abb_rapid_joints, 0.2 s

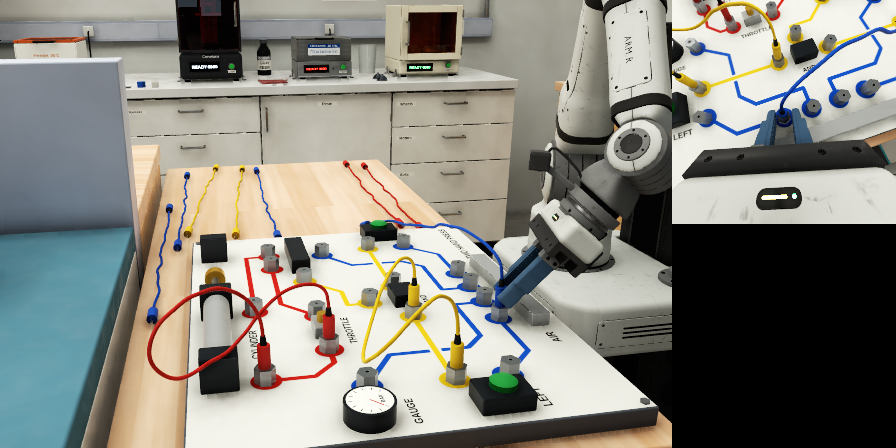R joints -69 16 123 -55 51 124, 346 352 59, 62 -17 -77, -26 -96 0, 22. Torso joints 393. Base. Camera 701 1074 402, -18 -93 -31, -98 19 0
MoveAbsJ [-69.1,16.1,123.3,-54.6,51.2,124.1], vmax, fine, tool0;
g_MoveTo 21.9;
Set_torso [393.3];
Set_base [0.0,0.0,0.0];

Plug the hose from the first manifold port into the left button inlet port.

MoveAbsJ [-69.2,16.0,123.2,-54.4,51.4,123.9], vmax, fine, tool0;
g_MoveTo 26.9;
Set_base [0.1,0.0,0.0];
